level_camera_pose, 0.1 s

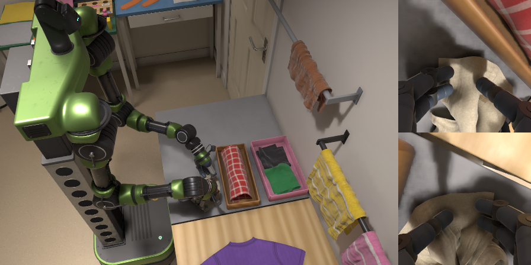R -6 1374 669, 0 100 0, -76 0 -64, 26, tips 0 -22 145, 12 21 146, -12 21 146. L -1 1367 798, 23 94 -25, 64 -34 -69, 26, tips 0 22 145, 12 -21 147, -12 -21 147. Base. Camera 1397, -3 79 61, 100 3 0
R498844417500600500424500436026t500500500i500500500m500500500 L500842450523594475564466431026t500500500i500500500m500500500 B500500500

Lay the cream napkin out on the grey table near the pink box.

R498845417500600500424500436026 Lm500499500
